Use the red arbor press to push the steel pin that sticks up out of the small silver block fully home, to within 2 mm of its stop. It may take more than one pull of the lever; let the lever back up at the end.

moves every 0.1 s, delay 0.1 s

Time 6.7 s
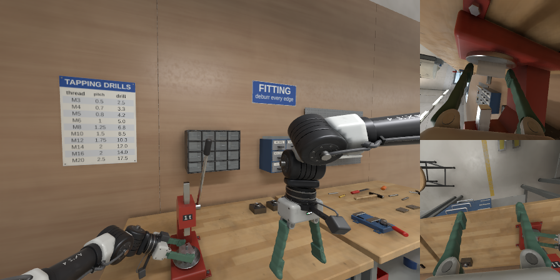C503 R552582337500600500404500471124e614492299 L471630403570554546445500584082e410567291

L491489485
L486480478501500499500
L485471472503501497500
L486463472505502496500
L488457475506503495500
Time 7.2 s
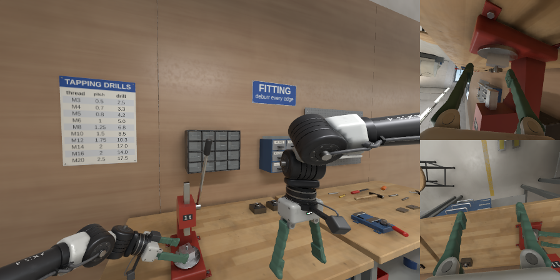C503 R552582338500600500404500471124e614493299 L465617392572550548445498584082e385558282

L492452480506503494500
L495449485506503493500
L498447489507503493500e480486486
L501448492507503493500e486487490
L504447496507503493500e491489492
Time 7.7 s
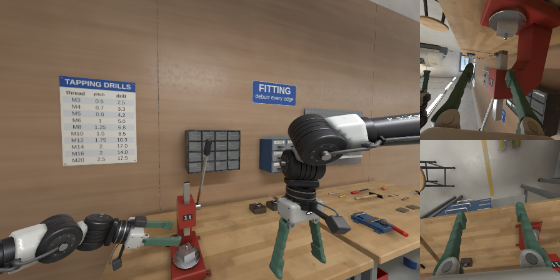C503 R552582337500600500404500471124e614492299 L462589384579535550448493585082e371551273

L506447499507503494500
L508447502507503494500
L510448503507503493500
L512449506507502493500
L513449508507502494500e510491506
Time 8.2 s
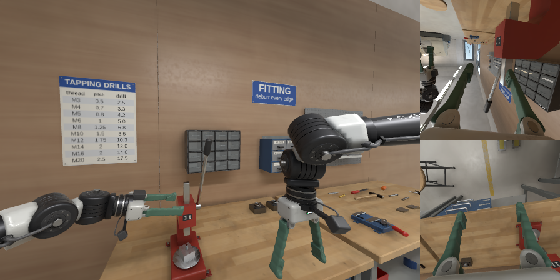C503 R552582337500600500404500471124e614492299 L467560385585519550451488587082e371546273

L516450509507502494500e514490510
L518451510507502493500e517493512
L520451512507502493500e521493512
L521454514507502493500e526493516
L524455516508502493500
